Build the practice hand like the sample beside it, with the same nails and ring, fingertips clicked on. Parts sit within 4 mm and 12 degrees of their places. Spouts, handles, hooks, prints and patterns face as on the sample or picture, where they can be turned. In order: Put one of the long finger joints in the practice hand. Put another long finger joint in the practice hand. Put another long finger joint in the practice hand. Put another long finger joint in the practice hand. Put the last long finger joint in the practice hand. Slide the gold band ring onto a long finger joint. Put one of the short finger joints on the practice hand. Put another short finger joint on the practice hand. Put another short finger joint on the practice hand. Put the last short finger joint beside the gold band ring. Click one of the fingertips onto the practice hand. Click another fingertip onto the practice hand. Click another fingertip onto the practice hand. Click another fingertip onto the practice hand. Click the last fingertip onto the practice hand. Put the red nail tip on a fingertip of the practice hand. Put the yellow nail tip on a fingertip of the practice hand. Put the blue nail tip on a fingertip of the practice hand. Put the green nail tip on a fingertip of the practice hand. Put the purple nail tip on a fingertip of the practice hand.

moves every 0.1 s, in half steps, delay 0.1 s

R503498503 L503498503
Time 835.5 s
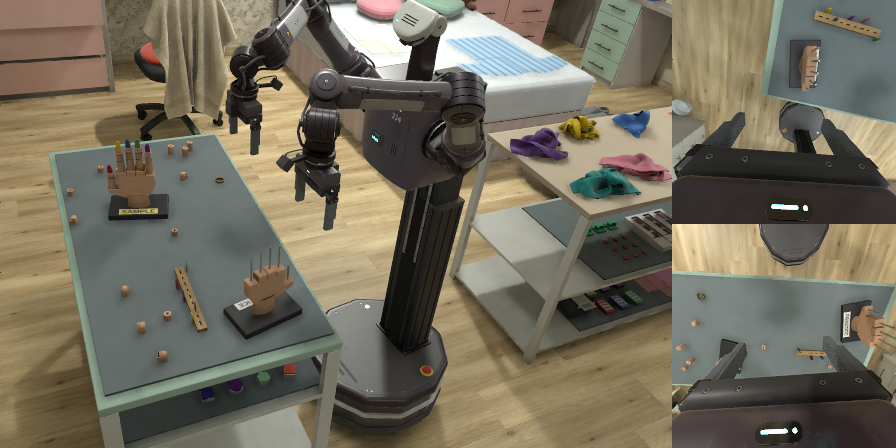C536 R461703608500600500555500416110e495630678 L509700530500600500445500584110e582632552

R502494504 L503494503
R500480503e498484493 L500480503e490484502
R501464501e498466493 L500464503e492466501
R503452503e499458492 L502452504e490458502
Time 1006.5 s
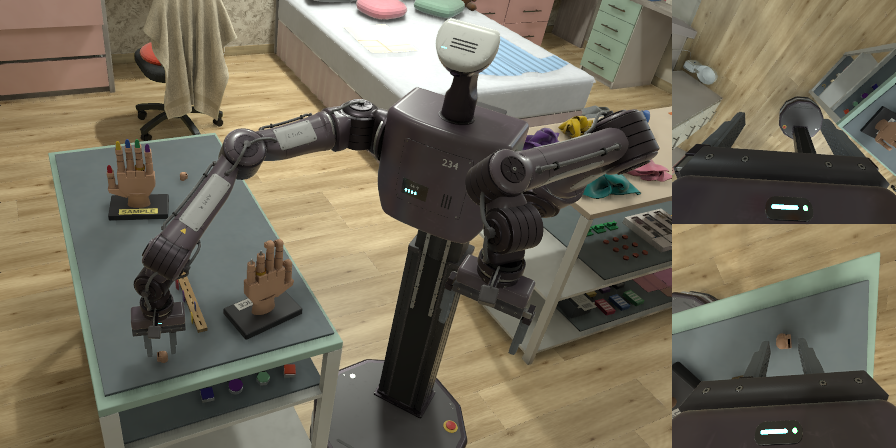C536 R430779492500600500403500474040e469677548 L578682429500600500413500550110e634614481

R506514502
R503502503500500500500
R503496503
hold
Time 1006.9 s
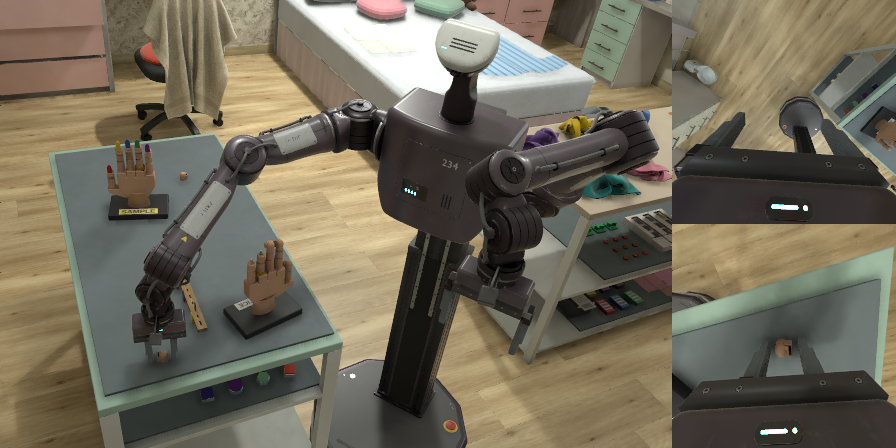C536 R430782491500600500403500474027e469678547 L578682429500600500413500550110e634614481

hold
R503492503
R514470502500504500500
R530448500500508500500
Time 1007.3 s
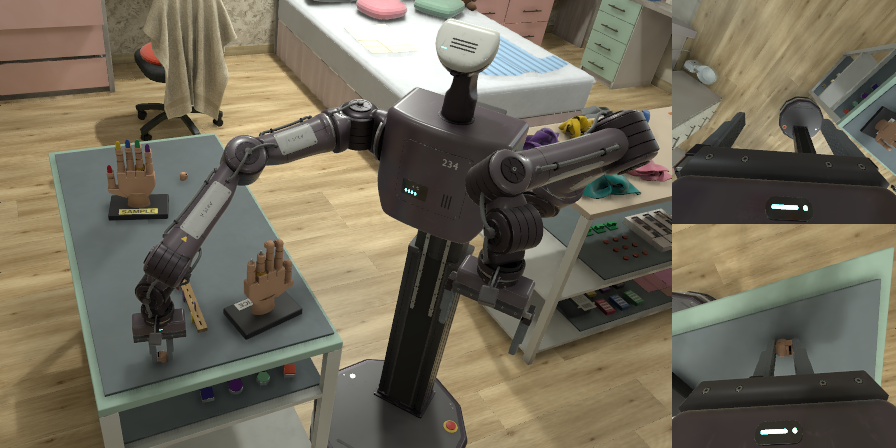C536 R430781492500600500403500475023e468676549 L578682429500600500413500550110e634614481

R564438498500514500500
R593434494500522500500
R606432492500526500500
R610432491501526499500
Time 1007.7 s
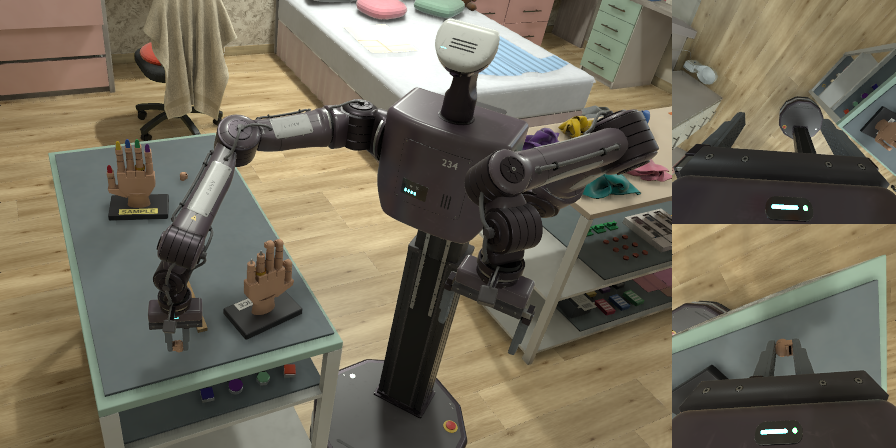C536 R445767490499600499401499488023e463667558 L578682429500600500413500550110e634614481

R608434489501526499500e504470496
R608434489501528499500e510456485
R610434491501528499500e516448479
R610432491500526500500e523440475
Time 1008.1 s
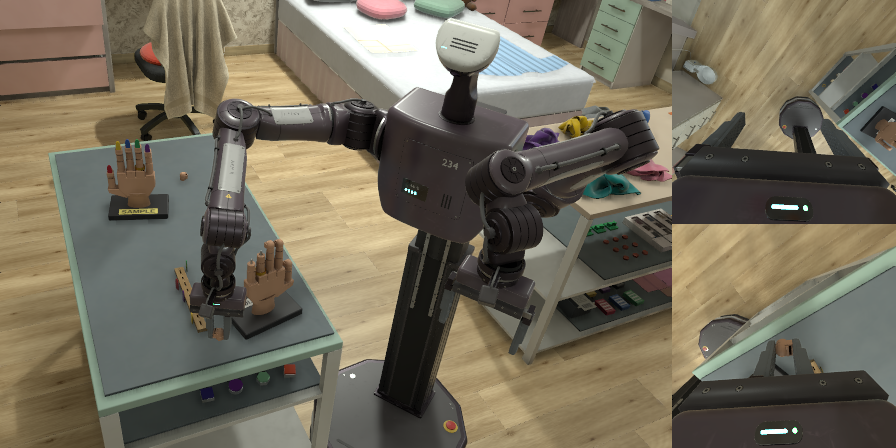C536 R469753487500600500400500508023e465658557 L578682429500600500413500550110e634614481

R610432491500526500500e529436470
R610432491501528499500e535444464
R607434491501528499500e540444464
R606434489501528499500e547440465
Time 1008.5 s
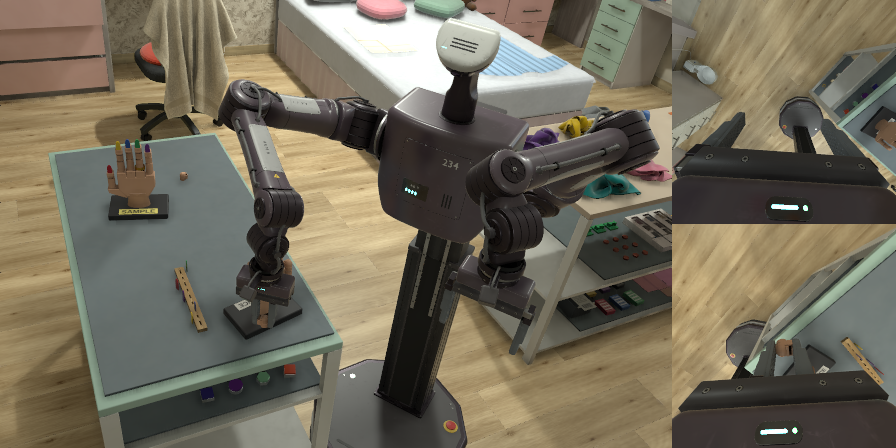C536 R493738485500600500404500528023e472644551 L578682429500600500413500550110e634614481

R601438491500526500500e549446466
R593444492500522500500e548452470
R571456496501518499500e540466476
R549468498501514499500e526482483
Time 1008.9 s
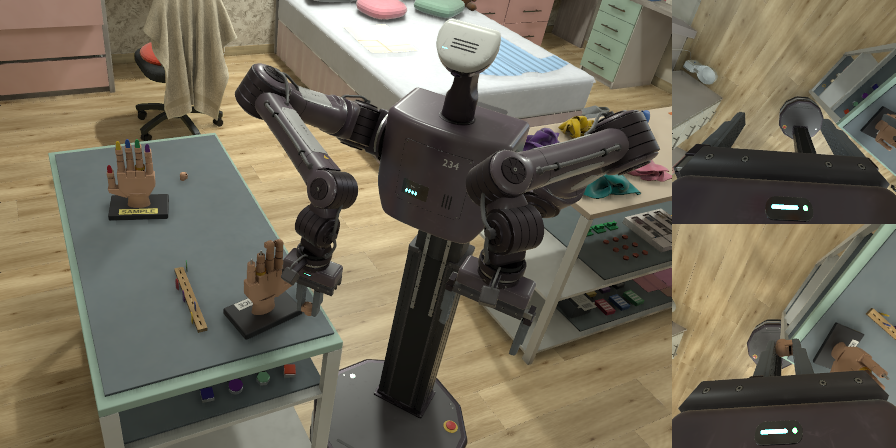C536 R514725482499600500411499545023e482633546 L579682429500600500413500550110e634614481

R524484500
hold
R499500501499500499500
hold
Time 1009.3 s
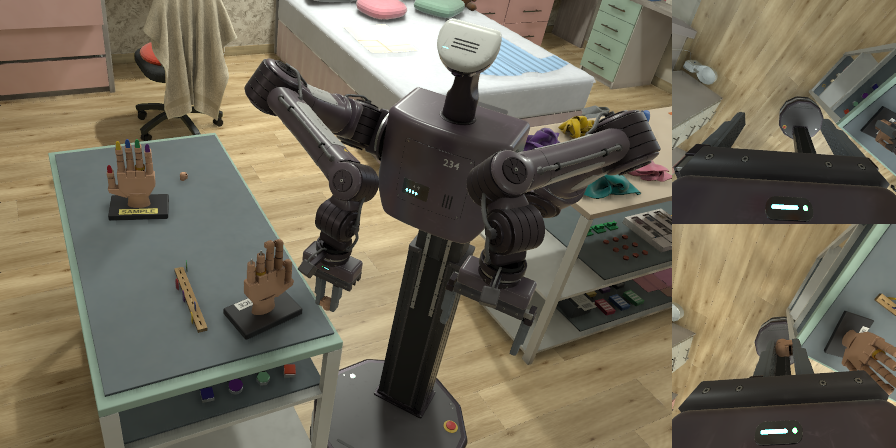C536 R519722482500600501413500549023e483632545 L579682429500600500413500550110e634614481

B500500499
B499497491
B497492476
B494487460
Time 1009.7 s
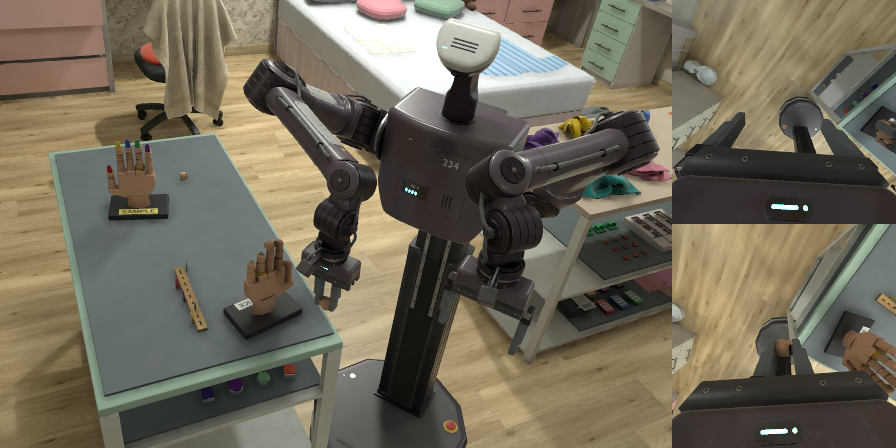C536 R517722483500600500414500551023e481632550 L576682429500600500414500551110e630614481

B492484447
B491481438
B491479433
B490479434
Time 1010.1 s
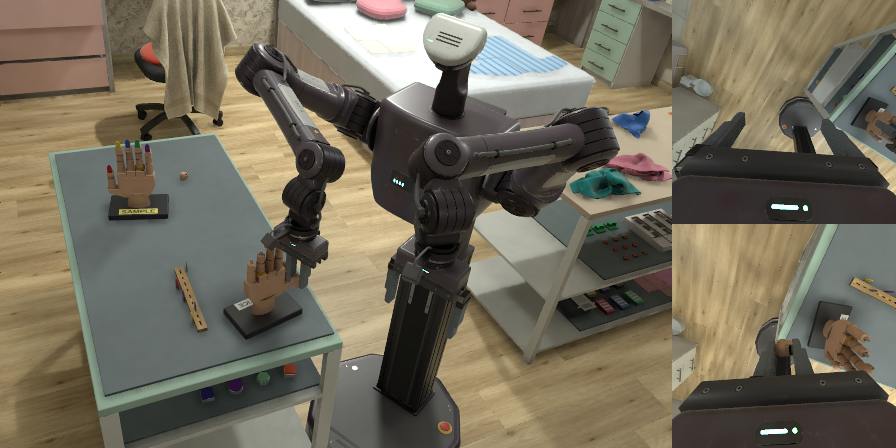C536 R497722505500600500424500565023e473633578 L546682442500600500424500565110e607614483

B491481441
B493485451
B495489463
B497494479
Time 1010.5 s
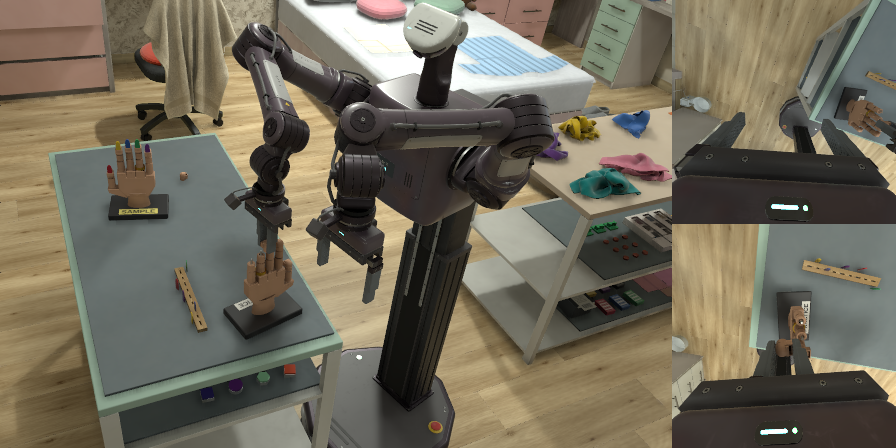C536 R482722530501600500436501577023e471633603 L519682459500600500437501577110e589614488

hold
R505498497501500501500
hold
hold
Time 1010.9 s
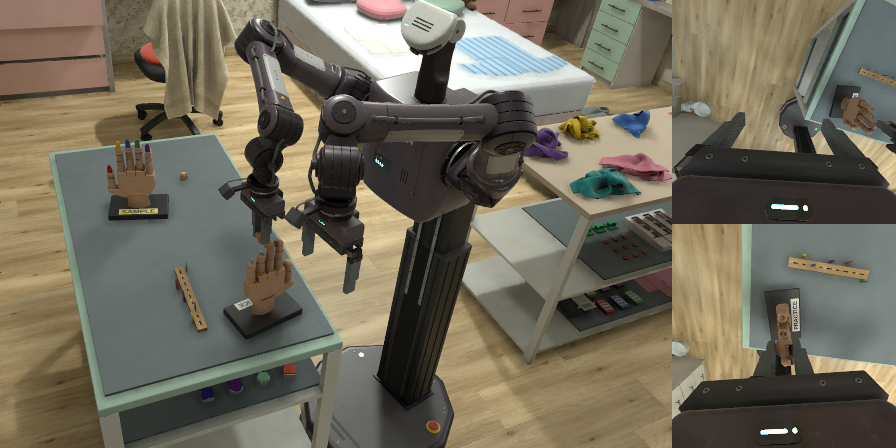C536 R481722532500600500438500578023e471632604 L516682460500600500438500579110e587614488

hold
hold
hold
hold
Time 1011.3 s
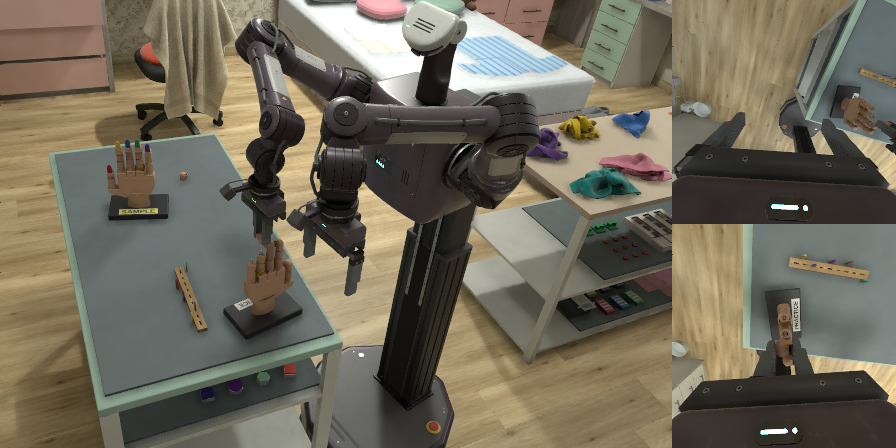C536 R481722533500600500438500578023e471632604 L516682461500600500438500579110e588614488

hold
R500504503500498500500
R498508506
R498508506
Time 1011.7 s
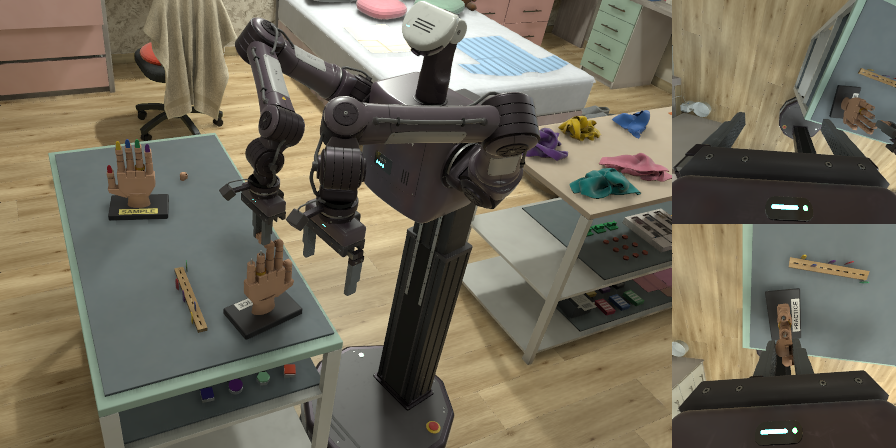C536 R481722532500600500437500578023e471633604 L516682460500600500438500579110e587614488

R500506506
R502504504
hold
hold
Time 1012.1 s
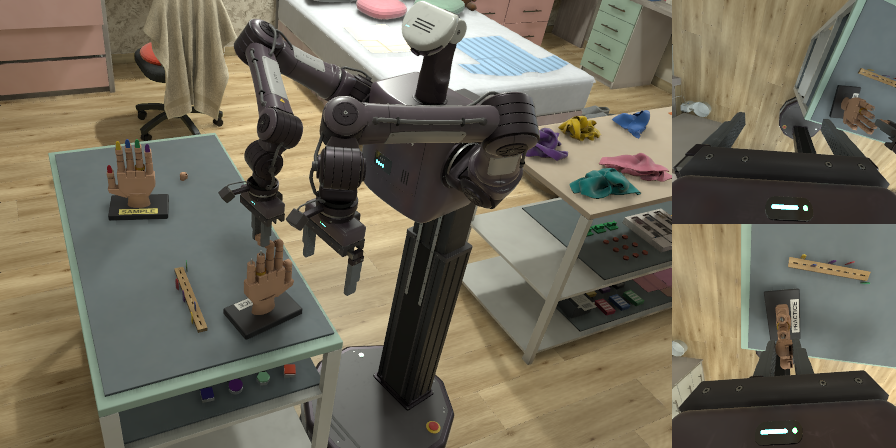C536 R480724533500600500437500578023e471633604 L516682461500600500438500579110e587614488

hold
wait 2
R500500506
hold
R499498504
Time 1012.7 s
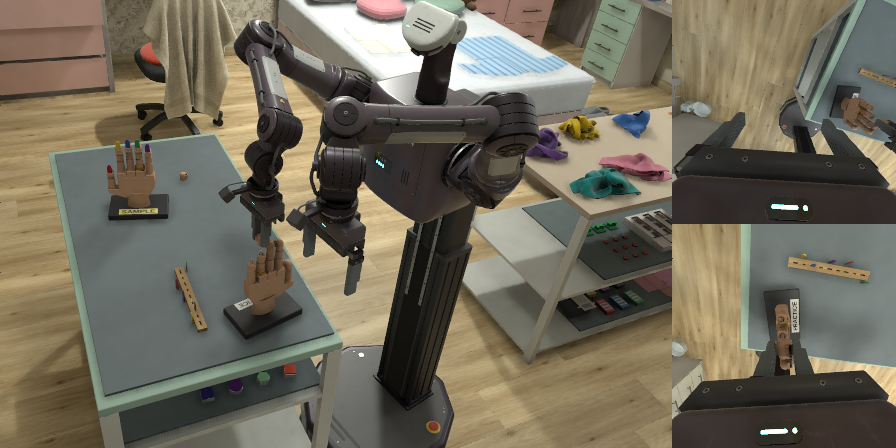C536 R480724533500600500437500578023e471633605 L516682461500600500438500579110e588614488

hold
hold
R503514503
R503528503
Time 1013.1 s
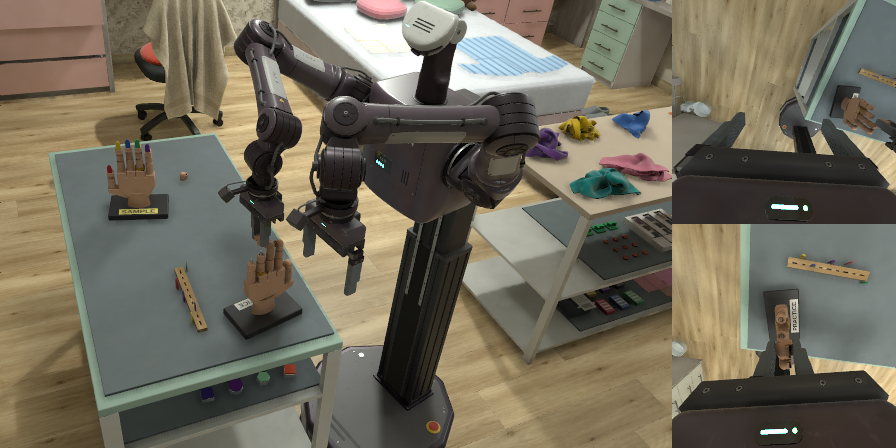C536 R480725533500600500437500578023e470634604 L516682461500600500438500579110e587614488

R501528501
R501520501
R501518501
R502524504
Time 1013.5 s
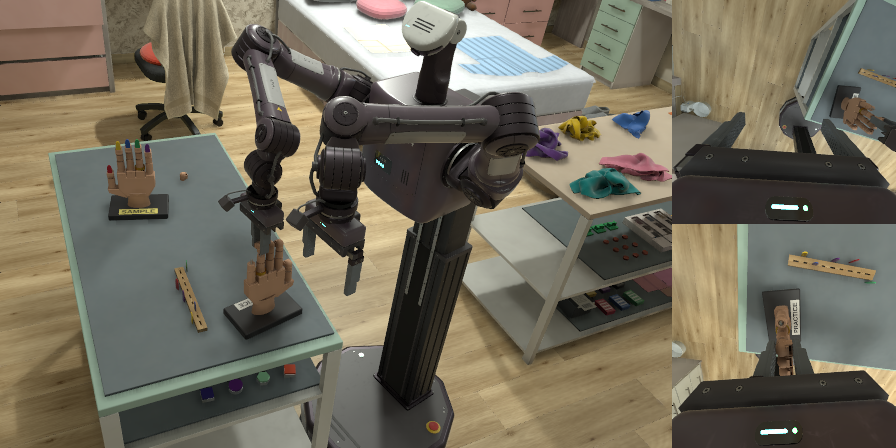C536 R480730533500600500437500578023e469636603 L516682461500600500438500579110e587614488

R502534504
R500538503
R500538503
hold
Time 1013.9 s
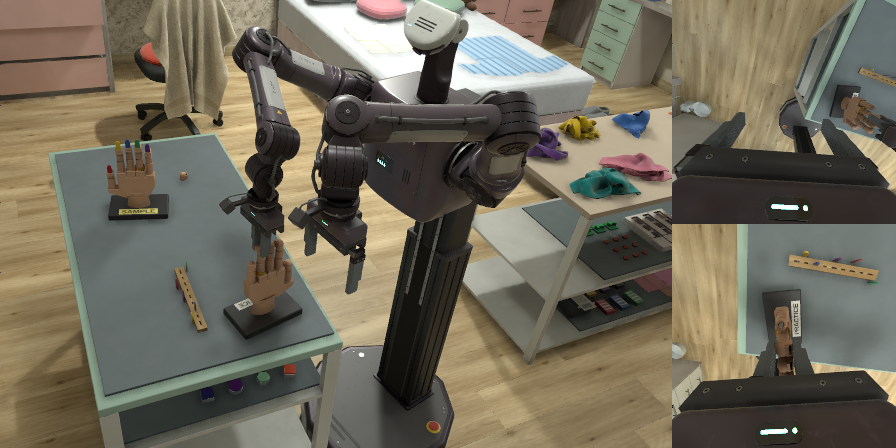C536 R480732533500600499438500578023e469638603 L517682461500600500438500579110e587614488

hold
R500516503
R500504503501498499513
R500502503
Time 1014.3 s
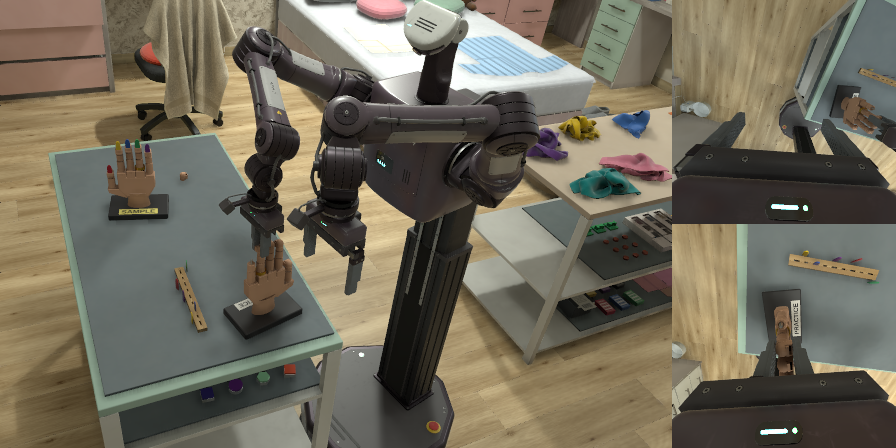C536 R480732533500600500437500578023e469638603 L516682461500600500438500579110e587614488

R500500503
hold
hold
hold
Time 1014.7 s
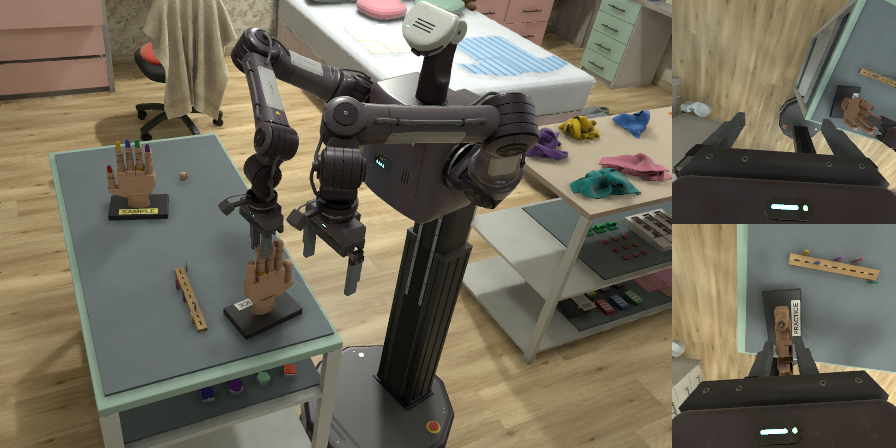C536 R480732533501600500437500578036e469638603 L516682461500600500438500579110e587614488

R502494504
R503464503
R503440503
R503456503e513476503
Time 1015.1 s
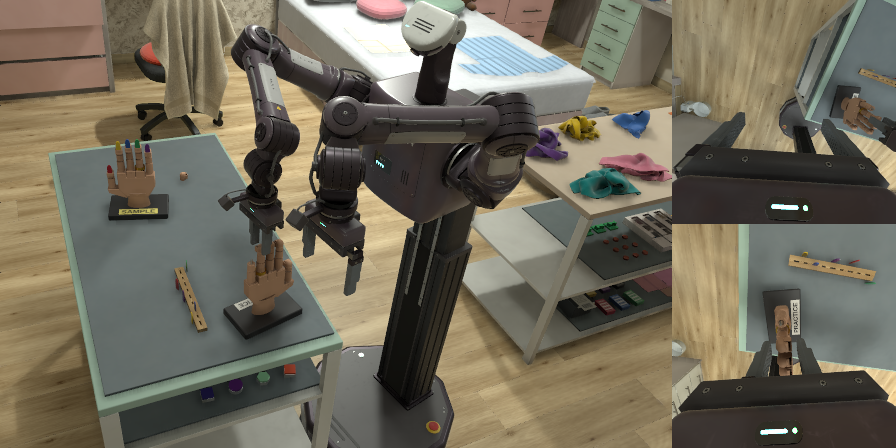C536 R480725533500600500437500578036e470635605 L516682461500600500438500579110e588614488

R502484504
R500498503
hold
hold
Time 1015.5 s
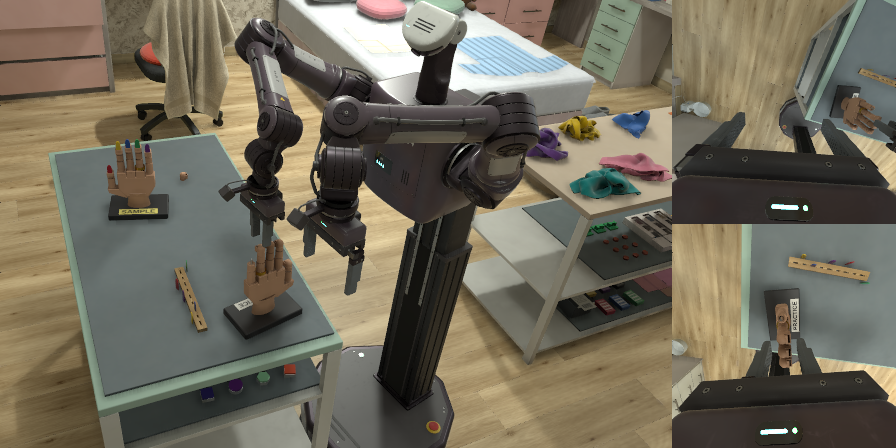C536 R480723533500600500437500578036e471633605 L516682461500600500438500579110e587614488

hold
B500497497
B500488488
B499476476
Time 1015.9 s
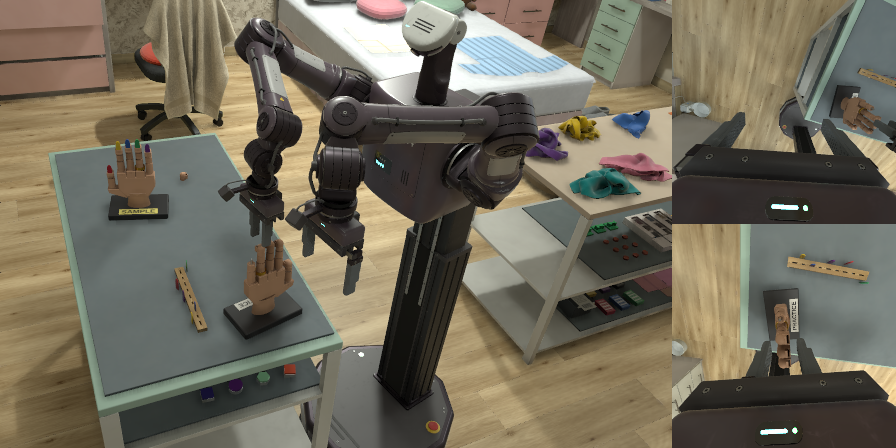C536 R479723535500600501438500578036e470633608 L514682462500600500439500580110e585614490

B498464464
B497454454
B496447447
B495443443
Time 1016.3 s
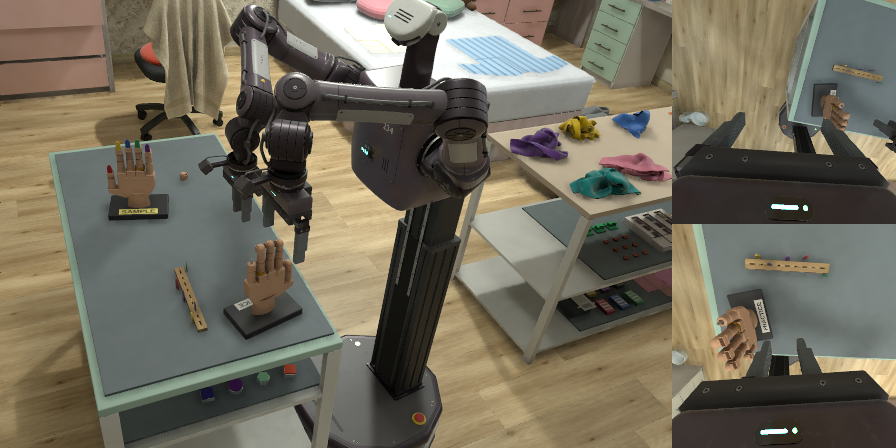C536 R461724567501600500449500586036e463633640 L486682490500600500451500587110e560614507

B495442442
B495444444
B496450448
B497457456
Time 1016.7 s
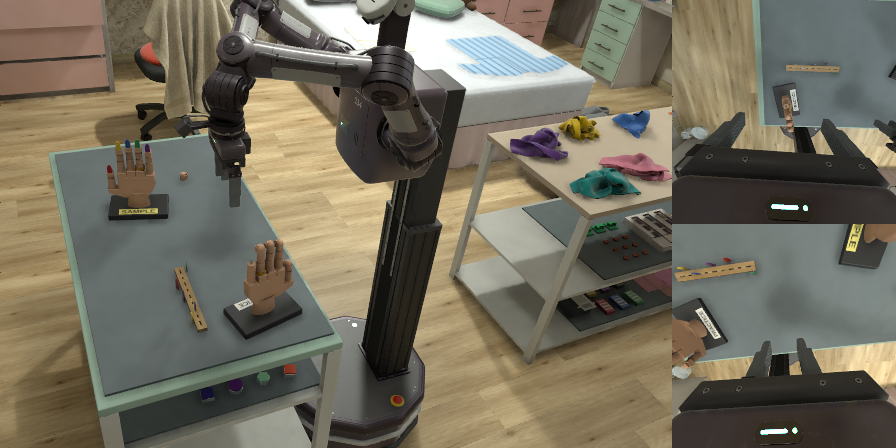C536 R446723610500600500465501594036e460633680 L457682530500600500466500594110e534614532

B498466466
B499478477
R505498491501500501500 B500491489
hold
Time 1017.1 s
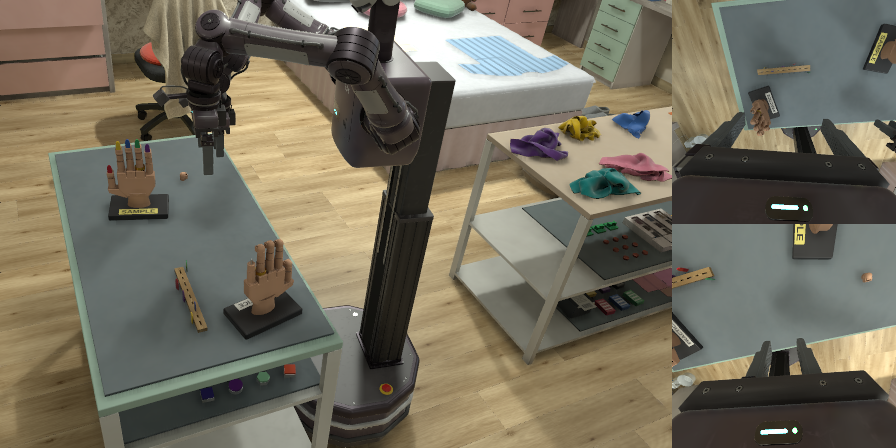C536 R441723630500600499472501596036e461633698 L446682549500600499474501597110e523614545

hold
hold
hold
hold
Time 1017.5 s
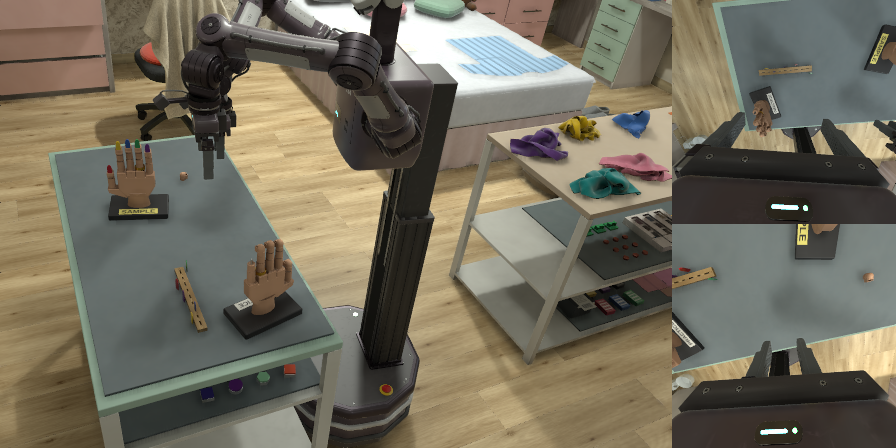C536 R442723627500600500472500596036e461633697 L447682546500600500473500596110e523614544

hold
hold
hold
hold
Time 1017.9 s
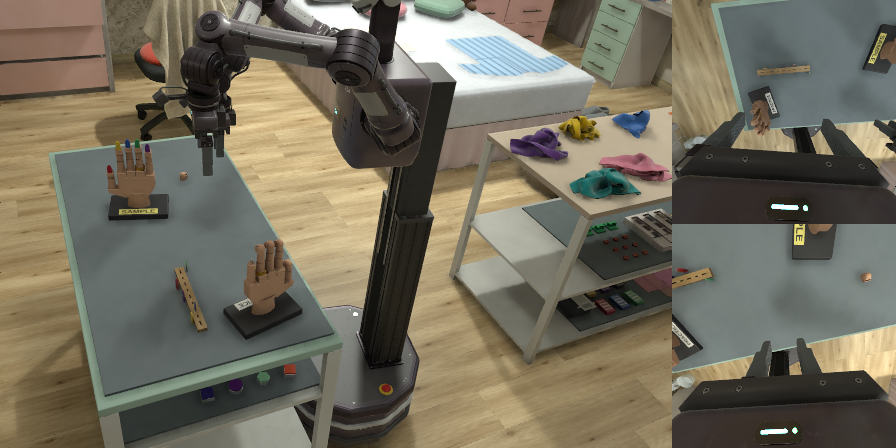C536 R442723628500600500472500596036e461633698 L447682547500600500474500596110e523614545

R485522526500500500504
R464548556
R451564577500502500500
R444570584
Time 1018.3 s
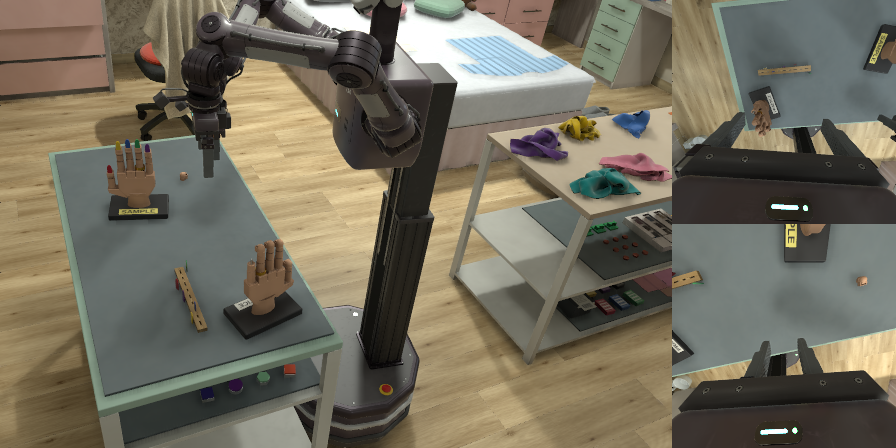C536 R435732638500600500472500596040e460638704 L447682547500600500474500596110e523614545

R444574587499502501500
R445572583499502501500
R445570583e492554536
R445570583500502500500e492566539
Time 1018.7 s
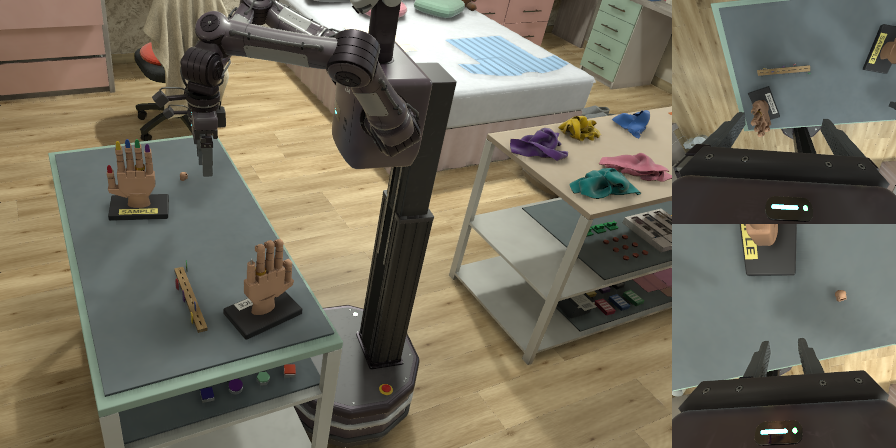C536 R422749657500600500474500596040e458648714 L447682547500600500474500596110e523614545

R445572583e493566532
R444572584501502501500e496560523
R447568578e497552513
R453562568e496552507
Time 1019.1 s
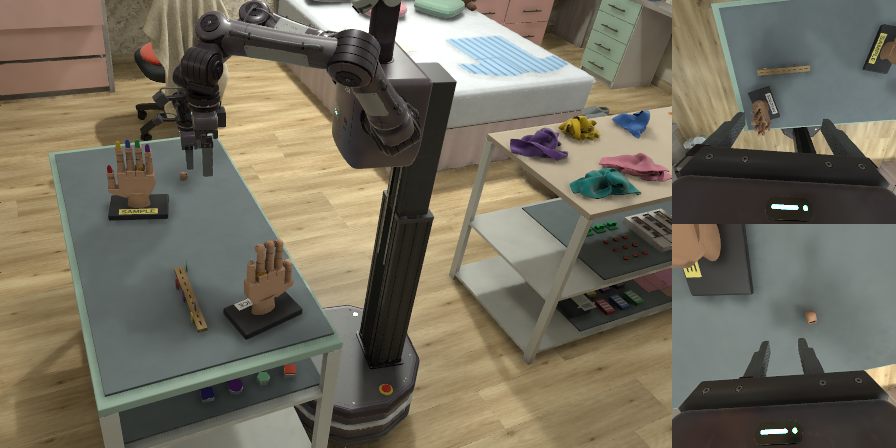C536 R409765675501600500475500597040e457661720 L447682547500600500474500596110e523614545

R468550549e494542498
R482536532499502501500
R492518515
hold
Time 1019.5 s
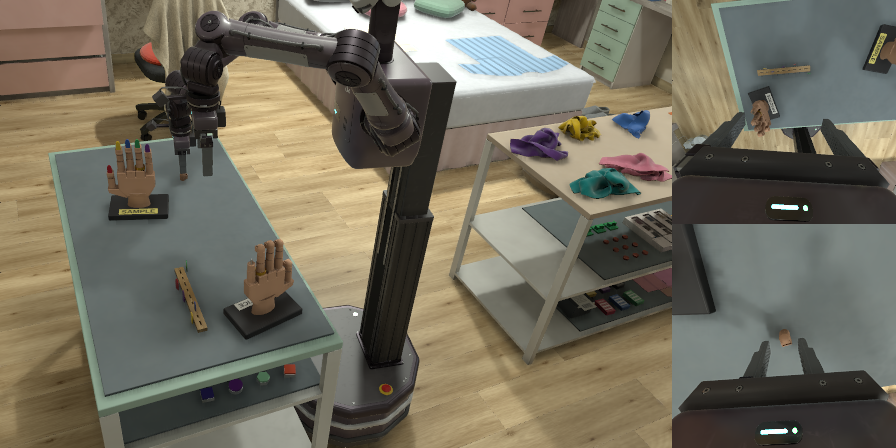C536 R404774683500600499476501597040e457667721 L447682547500600500474500596110e523614545

R501498499501500501500
hold
R503496500500504500500
R504494498500528500500
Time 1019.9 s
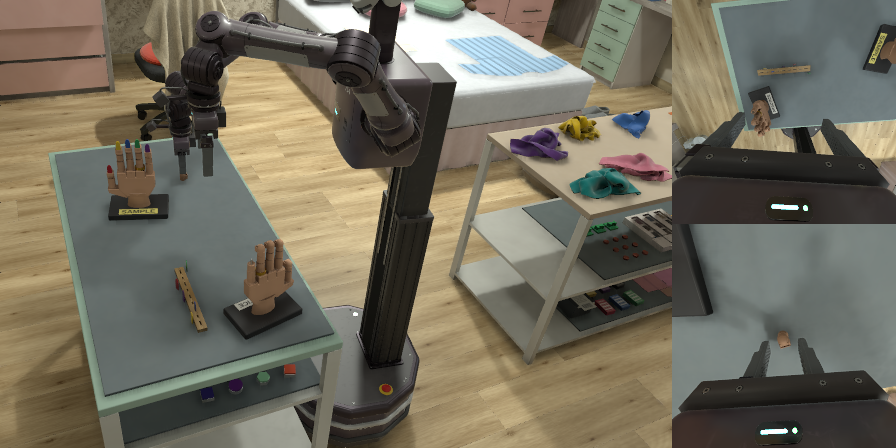C536 R403774683500600500477500597040e457667721 L447682547500600500474500596110e523614545

R504494498500554500500
R504494498500572500500
R503494500500582500500
R503494500500586500500
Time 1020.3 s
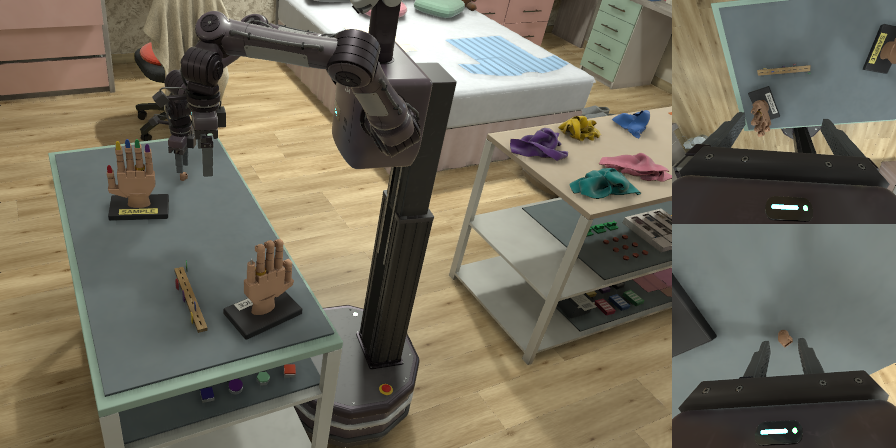C536 R404773683500600500528500596040e458670723 L447682547500600500474500596110e523614545

R504494498500586500500
R504496498500582500500
R504498498500574500500e495508493
R503504500500556500500
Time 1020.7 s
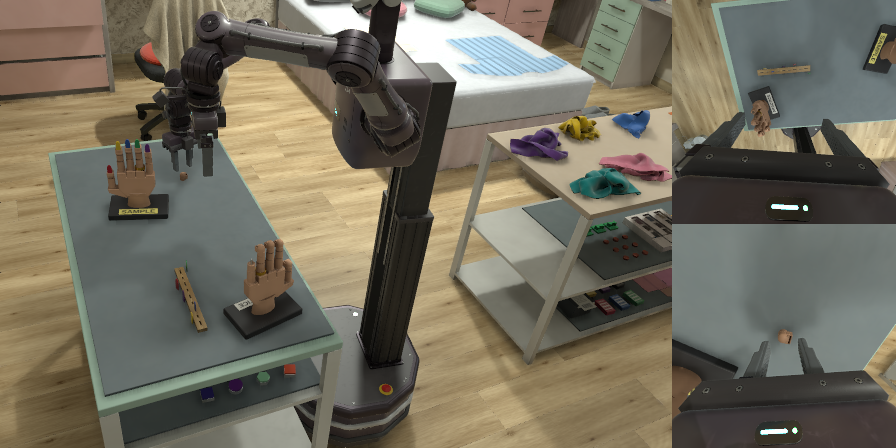C536 R404773683500600500579500562040e458673724 L447682547500600500474500596110e523614545

R504506498500538500500
R504504498500520500500
hold
hold
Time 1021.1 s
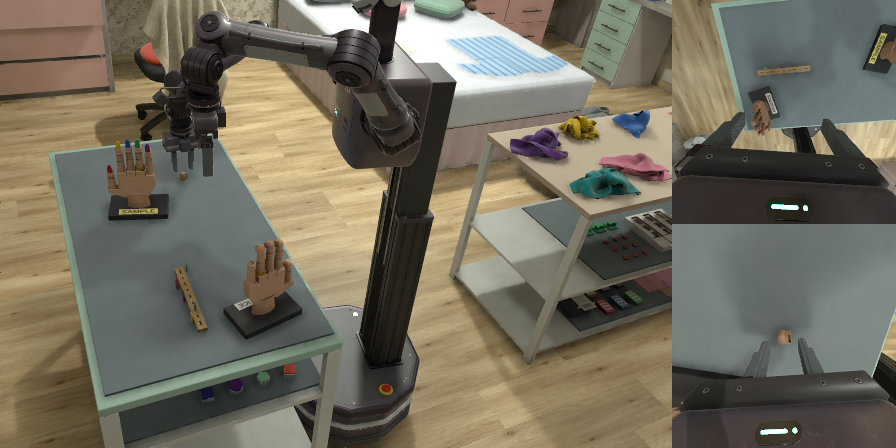C536 R404774683500600500588500547040e459674724 L447682547500600500474500596110e523614545

hold
hold
hold
R501498499
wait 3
R504518501
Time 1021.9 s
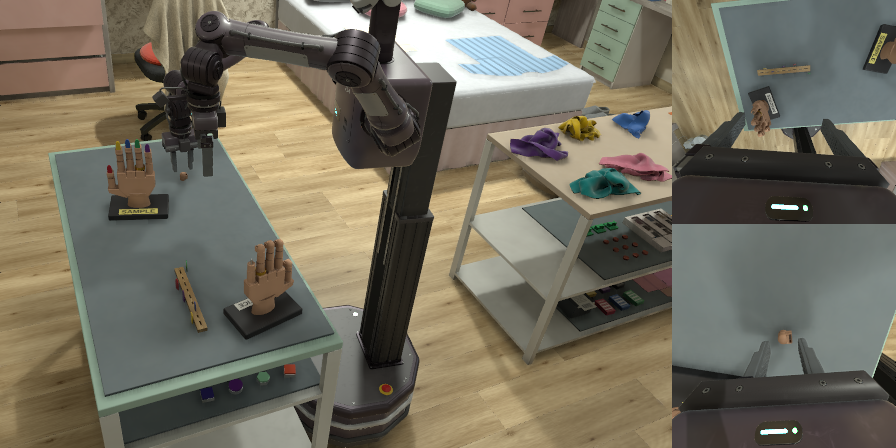C536 R404774682500600500588500547040e458674724 L447682547500600500474500596110e523614545

R506536502500498500500
R504538501
R501528501501498501460
R503514500
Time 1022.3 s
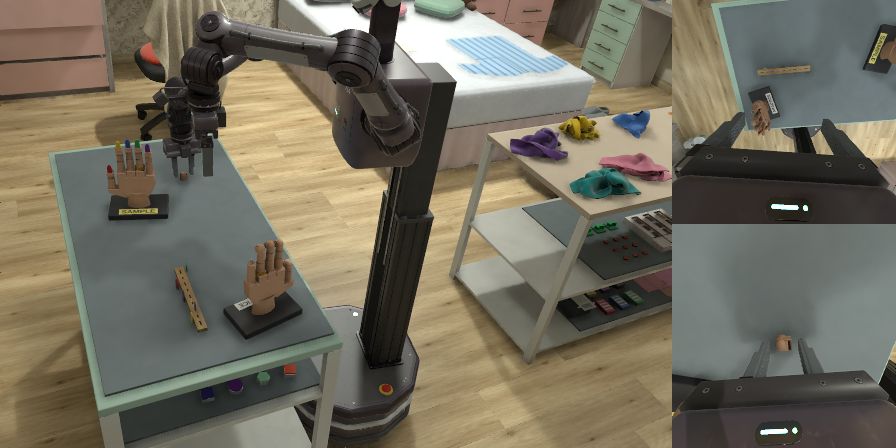C536 R404781683500600500588500548040e458678722 L447682547500600500474500596110e523614545

hold
hold
hold
hold
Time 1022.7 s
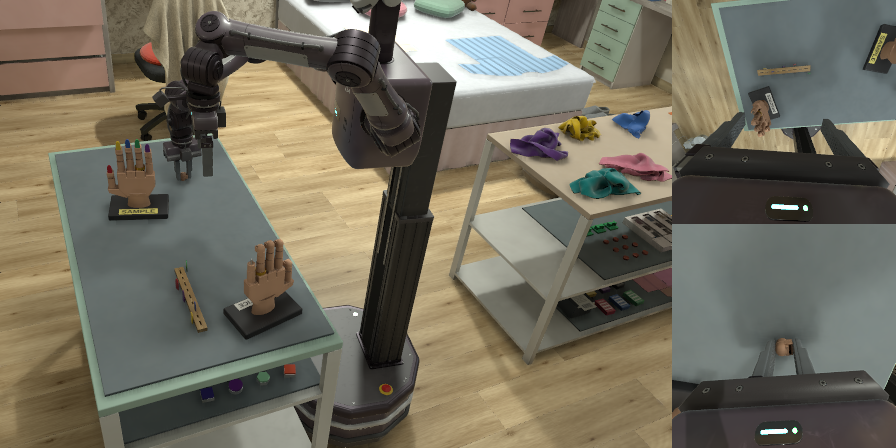C536 R404782683500600500588500548023e458678722 L447682547500600500474500596110e523614545

R503494500
R507468493500494500500
R512438481500484500500
R523420459500466500500
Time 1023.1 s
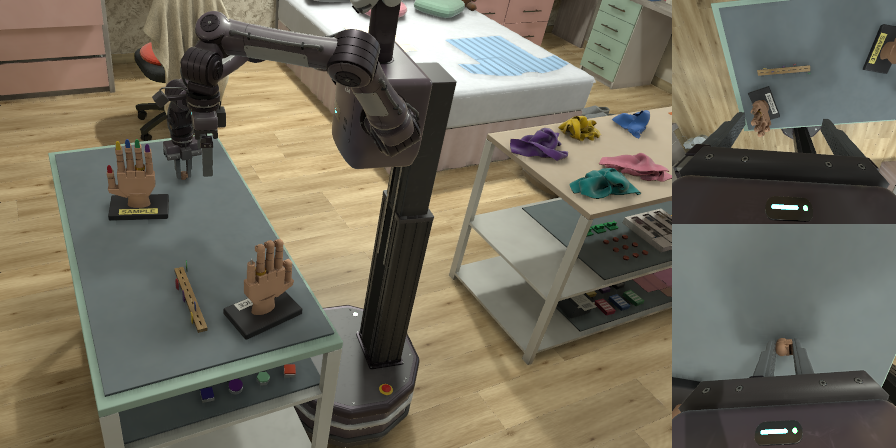C536 R405777682500600500586500551023e458675723 L447682547500600500474500596110e523614545

R533412441500452500500e492452488 Le489502506
R537410431501444499500e490438478
R537410431501442499500e491430468
R537410431501444499500e493428462
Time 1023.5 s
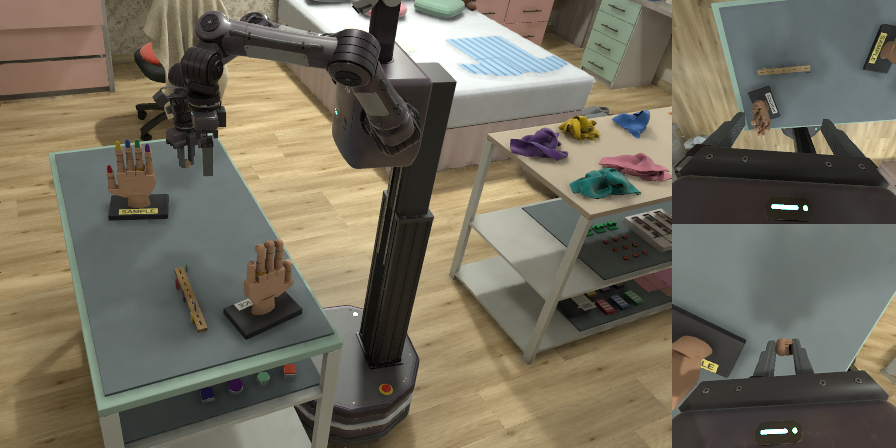C536 R411758669499600500561500579023e457662720 L447682547500600500474500596110e523614545

R537408431500444500500e499424459
R537408431499442499500e502428456
R537410434501444499500e507428450
R535416440501448499500e510436450
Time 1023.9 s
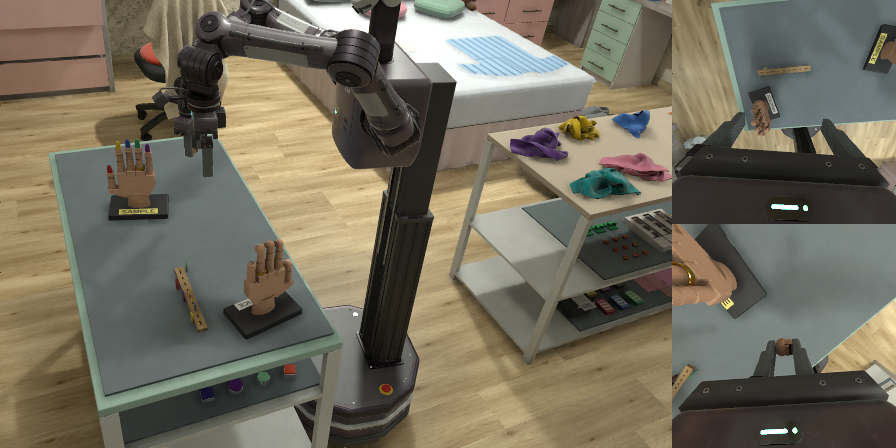C536 R419738653500600500521500598023e458645712 L447682547500600500474500596110e523614545

R531426444500454500500e513442452
R523442456499464499500e515450459
R517460472499474499500e511466470
R510480485500486500500
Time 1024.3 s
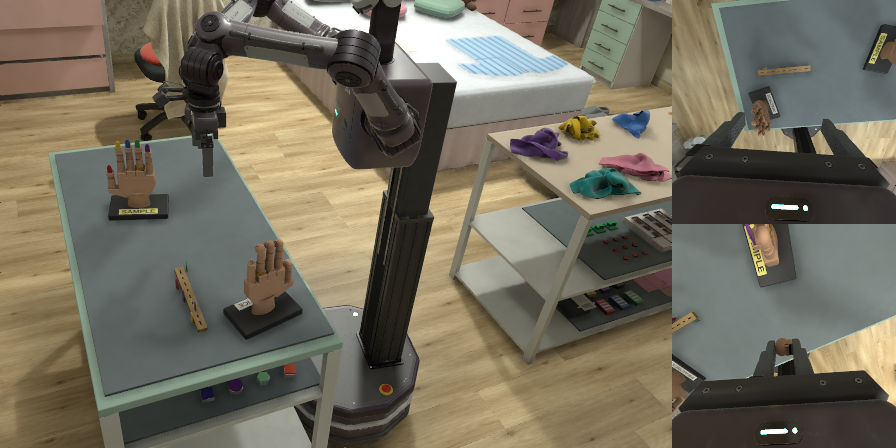C536 R425723642500600500489500599023e462634704 L447682547500600500474500596110e523614545

hold
hold
R500498503
hold
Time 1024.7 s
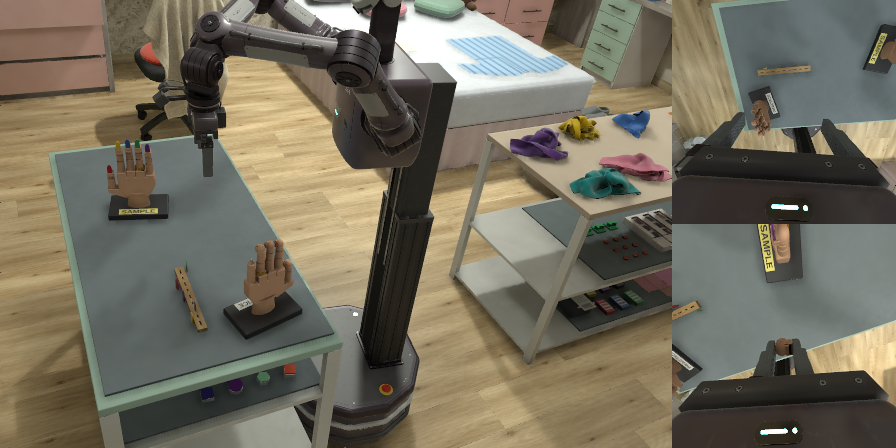C536 R425722641500600501485499599023e462633704 L447682547500600500474500596110e523614545

B499506507
B498516521
B497528536
B495539548
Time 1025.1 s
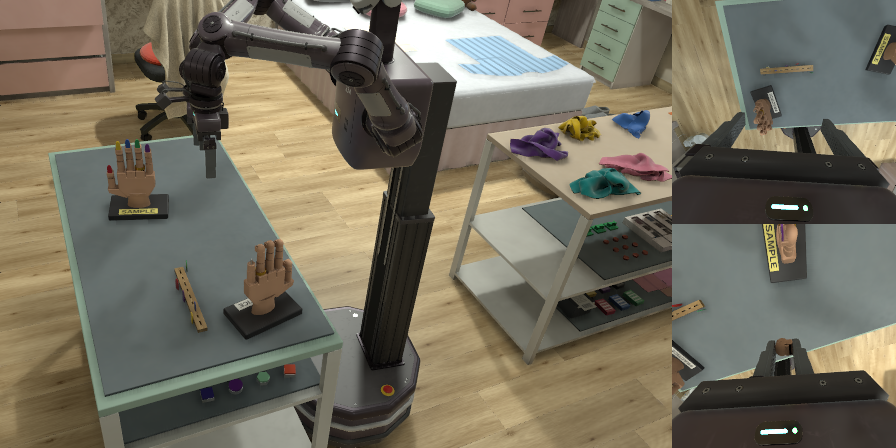C536 R426722633500600499481501598023e461633692 L452682541501600499470501595110e532614537

B493547558
B492552565
B492555569
B491555570
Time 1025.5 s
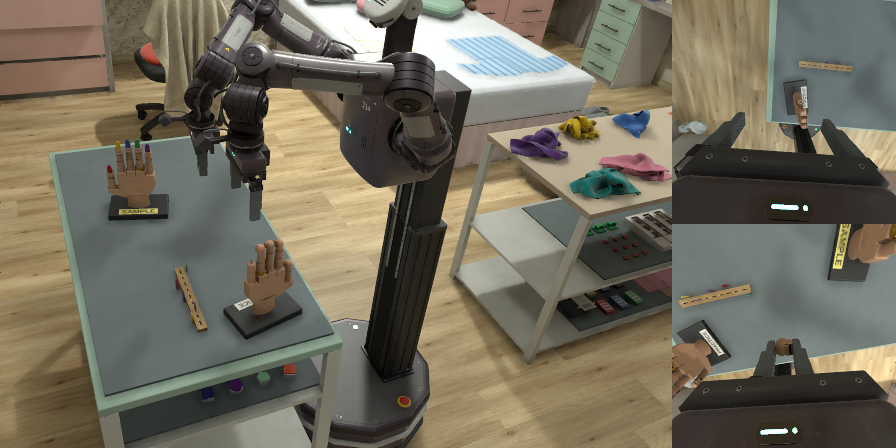C536 R440722587500600501463499593023e463633651 L483682500500600500452500588110e563614513

B491553567
B492549561
B494542553
B496533543
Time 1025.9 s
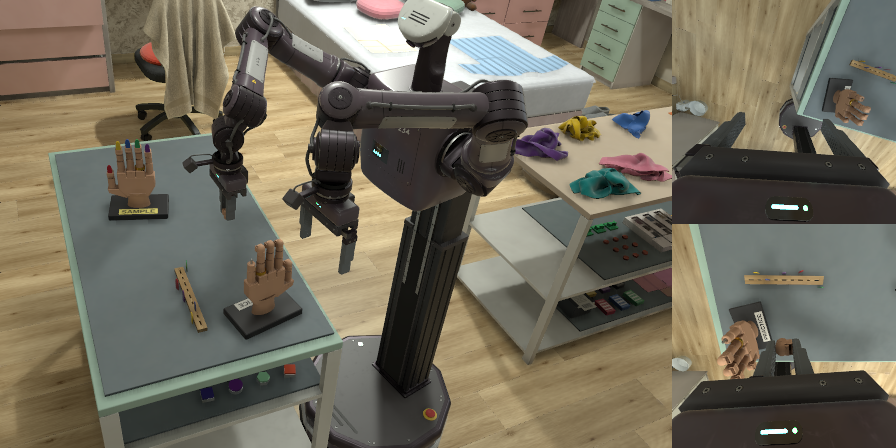C536 R464722544499600501445499584023e473633614 L524682468500600500436500577110e597614497

B497522529
B499511514
hold
hold
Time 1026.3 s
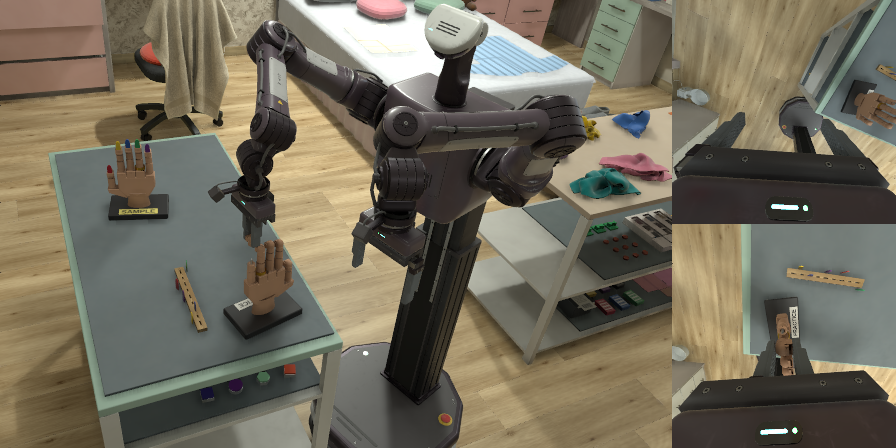C536 R475722529499600501439499579023e476633603 L540682458500600500430500572110e607614493

R500500503499500499500
hold
hold
hold
